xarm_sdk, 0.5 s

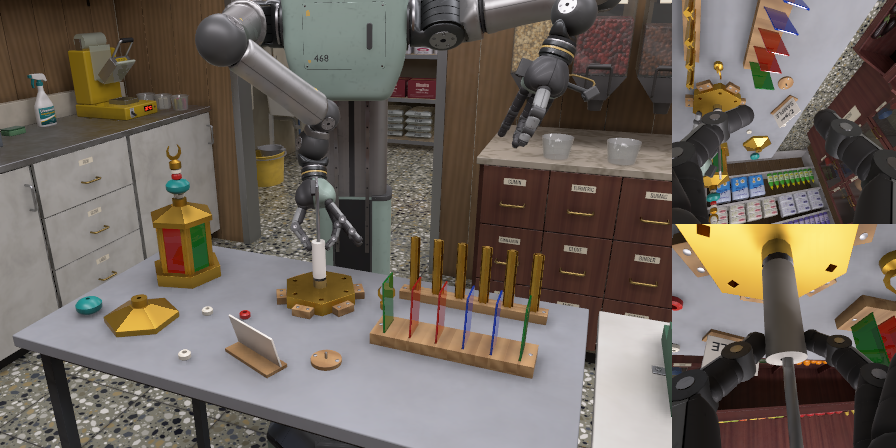R 400 -38 974, 54 10 -84, -11 99 5, 23, tips 0 -21 145, 23 90 139, 0 20 146, -23 90 139. L 525 358 1243, 26 -35 -90, 96 -1 28, 44, tips 0 32 145, 23 -103 129, 0 -30 146, -23 -101 131. Base. Camera 1613 140 1489, -93 -10 -36, -10 99 -2
right.set_servo_cartesian([400.4, -37.7, 973.5, 176.8, 32.9, -175.3])
right.set_gripper_position(157)
right.move_thumb(0.0, -20.6, 144.9)
right.move_index(23.0, 90.4, 139.1)
right.move_middle(0.0, 20.5, 146.5)
right.move_ring(-23.0, 90.4, 139.1)
left.set_servo_cartesian([525.2, 357.8, 1243.2, 162.7, 19.7, 83.5])
left.set_gripper_position(299)
left.move_thumb(0.0, 31.8, 145.1)
left.move_index(23.0, -102.8, 129.0)
left.move_middle(0.0, -30.2, 146.3)
left.move_ring(-23.0, -101.1, 130.6)
base.move(0.0, 0.0, 0.0)

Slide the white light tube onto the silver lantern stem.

right.set_servo_cartesian([401.2, -37.8, 968.1, 176.8, 33.0, -175.2])
right.set_gripper_position(54)
right.move_thumb(0.0, -12.1, 141.9)
right.move_index(23.0, 89.4, 139.6)
right.move_middle(0.0, 4.4, 141.5)
right.move_ring(-23.0, 89.4, 139.6)
left.set_servo_cartesian([525.6, 358.1, 1243.0, 162.7, 19.7, 83.6])
left.move_thumb(0.0, 31.8, 145.2)
left.move_index(23.0, -102.1, 129.1)
left.move_middle(0.0, -30.3, 146.2)
left.move_ring(-23.0, -102.7, 128.8)
base.move(-0.1, 0.0, 0.0)
